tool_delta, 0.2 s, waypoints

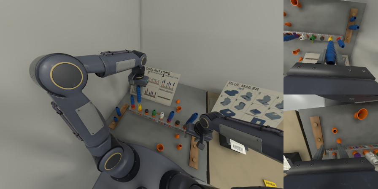R 291 590 175, 0 100 0, -92 0 40, 45. L -20 455 428, 0 100 0, -92 0 40, 29. Base. Camera 742, 0 75 66, 100 0 0

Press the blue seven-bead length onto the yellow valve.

R501500500 L497498503500500500472 B500500500
